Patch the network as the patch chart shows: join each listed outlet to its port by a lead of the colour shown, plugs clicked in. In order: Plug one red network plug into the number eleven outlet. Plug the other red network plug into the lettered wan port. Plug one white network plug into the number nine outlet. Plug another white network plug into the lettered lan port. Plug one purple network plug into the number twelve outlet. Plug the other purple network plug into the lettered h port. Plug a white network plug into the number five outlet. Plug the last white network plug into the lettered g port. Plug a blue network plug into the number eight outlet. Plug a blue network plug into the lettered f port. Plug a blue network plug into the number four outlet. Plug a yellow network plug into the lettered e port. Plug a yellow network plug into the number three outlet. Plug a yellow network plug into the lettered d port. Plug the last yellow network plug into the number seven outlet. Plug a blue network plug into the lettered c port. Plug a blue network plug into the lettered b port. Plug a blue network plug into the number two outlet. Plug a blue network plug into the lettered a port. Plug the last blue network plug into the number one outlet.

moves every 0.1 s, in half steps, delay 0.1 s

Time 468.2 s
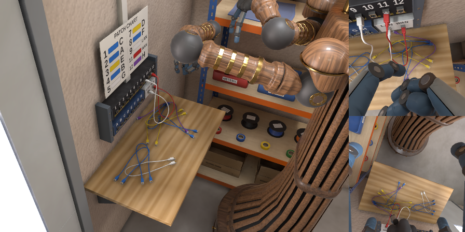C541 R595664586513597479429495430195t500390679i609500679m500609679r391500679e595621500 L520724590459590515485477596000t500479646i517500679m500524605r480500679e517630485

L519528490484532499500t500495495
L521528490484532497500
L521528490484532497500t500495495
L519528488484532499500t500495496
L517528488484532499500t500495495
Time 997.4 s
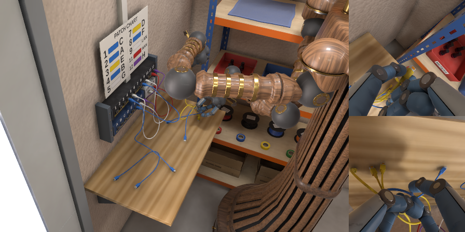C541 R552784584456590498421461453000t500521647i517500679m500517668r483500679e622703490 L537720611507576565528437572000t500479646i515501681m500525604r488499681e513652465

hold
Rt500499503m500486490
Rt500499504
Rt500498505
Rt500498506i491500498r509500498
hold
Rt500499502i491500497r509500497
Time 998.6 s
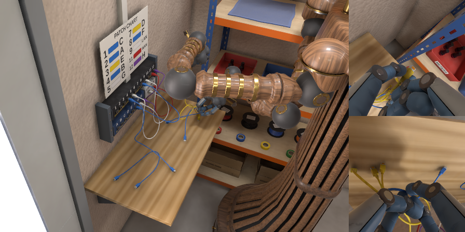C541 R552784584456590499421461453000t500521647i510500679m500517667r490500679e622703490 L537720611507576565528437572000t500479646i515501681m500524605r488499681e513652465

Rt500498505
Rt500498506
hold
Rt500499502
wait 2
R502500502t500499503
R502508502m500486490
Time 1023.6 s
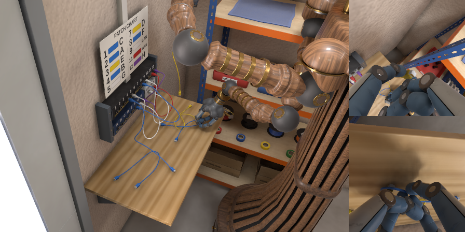C541 R552805583456590499421461453000t500523645i511500679m500513667r490499678e625712494 L518647611505576565527437573000t500479645i515500681m500524605r487500681e519618465

Rt500498504
Rt500498505
Rt500498506
hold
Rt500497507
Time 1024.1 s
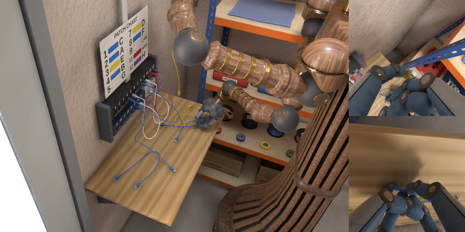C541 R552805583456590499421461453000t500523645i511500679m500513667r490499678e625712494 L518647611505576565527437573000t500479646i515500681m500524605r487500681e519618465

Rt500496508
hold
Rt500497504
hold
hold
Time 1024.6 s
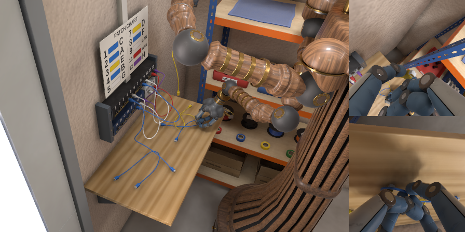C541 R552805583456590499421461453000t500523645i511500679m500513667r490499678e625712494 L518647611505576565527437573000t500479645i515500681m500524605r487500681e519618465

Rt500498504
Rt500498505
Rt500498506m500486490
hold
Rt500497507
Rt500496508
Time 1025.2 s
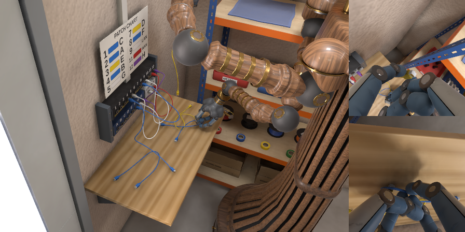C541 R552805583456590499421461453000t500523645i511500679m500513667r490499678e625712494 L518647611505576565527437573000t500479646i515500681m500525604r487500681e519618465

hold
Rt500498504
Rm500486490
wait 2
Rt500498505
Rt500497506
hold
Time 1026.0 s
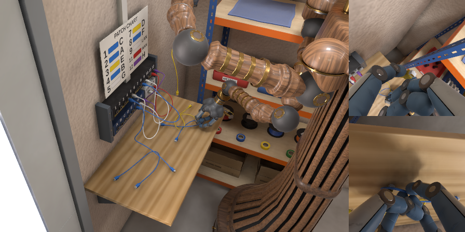C541 R552805583456590499421461453000t500523645i511500679m500513667r490499678e625712494 L518647611505576565527437573000t500479646i515500681m500524605r487500681e519618465

Rt500496508
Rt500497507
Rt500498504
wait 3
Rt500498505
hold
Rt500497507
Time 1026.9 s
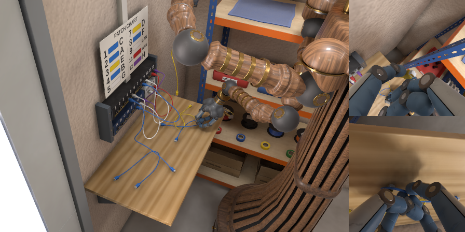C541 R552805583456590499421461453000t500523645i511500679m500513667r490499678e625712494 L518647611505576565527437573000t500479646i515500681m500524605r487500681e519618465

hold
Rt500496509
Rt500496508
Rt500497504
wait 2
Rt500498504
Rt500498505
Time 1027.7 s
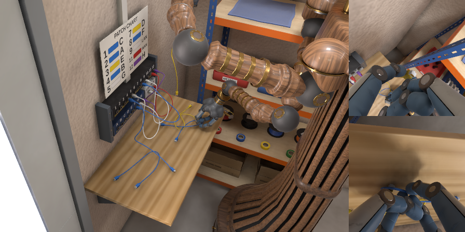C541 R552805583456590499421461453000t500522645i511500679m500513667r490499678e625712494 L518647611505576565527437573000t500479645i515500681m500524605r487500681e519618465

Rt500498506
hold
Rt500497508
Rt500497507
Rt500497504
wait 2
Rt500498504
Rt500498505
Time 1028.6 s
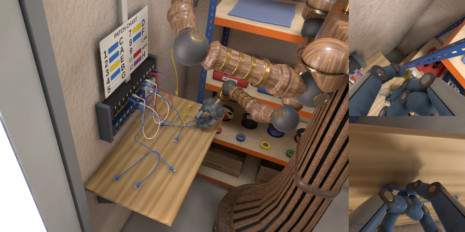C541 R552805583456590499421461453000t500522645i511500679m500512667r490499678e625712494 L518647611505576565527437573000t500479645i515500681m500524605r487500681e519618465

Rt500498506
hold
Rt500497508
hold
hold
Rt500497504
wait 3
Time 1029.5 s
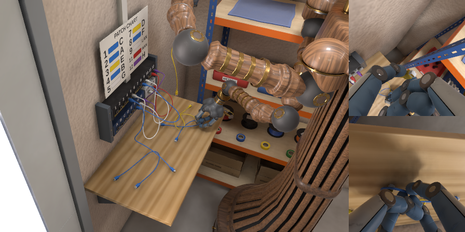C541 R552805583456590499421461453000t500523645i511500679m500513667r490500678e625712494 L518647611505576565527437573000t500479646i515500681m500524605r487500681e519618465

Rt500498505
Rt500498506
hold
Rt500497508
Rt500496507
Rt500497504
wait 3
Rt500498505
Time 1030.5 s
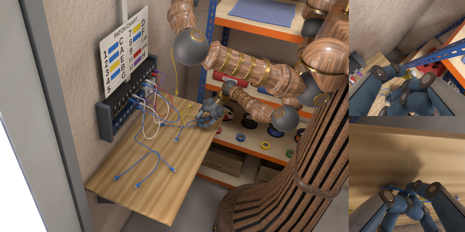C541 R552805583456590499421461453000t500522645i511500679m500513667r490499678e625712494 L518647611505576565527437573000t500479646i515500681m500525604r487500681e519618465

Rt500498506
hold
Rt500497508
hold
Rt500496508
Rt500497505
Rt500497504
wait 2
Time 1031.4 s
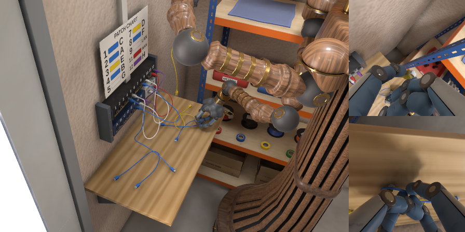C541 R552805583456590499421461453000t500523645i511500679m500513667r490500678e625712494 L518647611505576565527437573000t500479646i515500681m500525604r487500681e519618465

hold
Rt500498506
Rt500497507
hold
hold
Rt500498504
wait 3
Rt500498505
Rt500497506
